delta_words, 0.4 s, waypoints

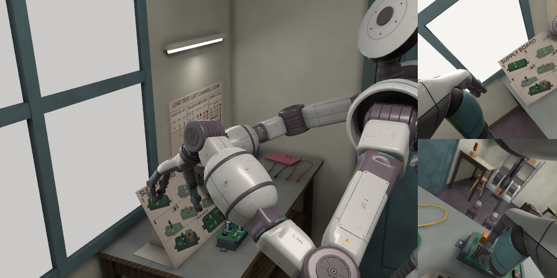R 74 829 1537, 9 100 -4, 88 -9 -46, 4, tips 22 41 152, 25 76 155, 9 56 79. L -110 563 1122, 0 100 0, 85 0 -53, 119, tips 21 14 152, 30 -130 154, 6 -130 154. Base. Camera 905, -1 32 95, 100 3 0

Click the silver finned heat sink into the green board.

R right 1 up 2 near 2 tipaway 0 open 1t500499499i500501500m500499501 L left 2 B500500500
